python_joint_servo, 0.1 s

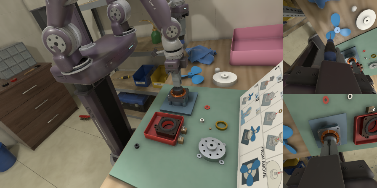R joints -26 29 35 93 1 23 26, 399 -21 127, 0 1 -100, -1 -100 -1, 8. L joints 11 -5 40 108 0 37 40, 353 243 256, 0 0 -100, 77 -63 0, 29. Torso joints 804. Base. Camera 584 -545 497, -49 66 -57, 87 43 -24
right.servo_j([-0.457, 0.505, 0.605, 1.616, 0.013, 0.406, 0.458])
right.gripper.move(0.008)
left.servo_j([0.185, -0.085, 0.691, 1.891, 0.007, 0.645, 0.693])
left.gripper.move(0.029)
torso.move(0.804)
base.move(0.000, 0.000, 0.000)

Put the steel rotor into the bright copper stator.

right.servo_j([-0.457, 0.524, 0.614, 1.607, 0.014, 0.388, 0.457])
right.gripper.move(0.000)
left.gripper.move(0.000)
